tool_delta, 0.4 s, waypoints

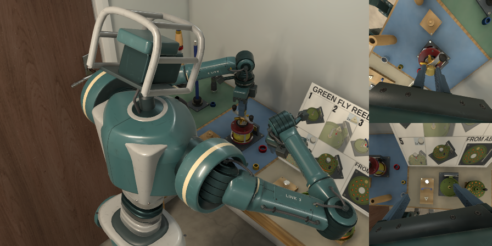R 280 1134 1148, 25 92 32, 83 -3 -56, 110. L 159 1191 1448, -1 100 -1, 36 2 93, 22. Base. Camera 1336, -3 65 76, 100 4 0

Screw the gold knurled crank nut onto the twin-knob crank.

R500500500 L500500508500500500478 B500500500
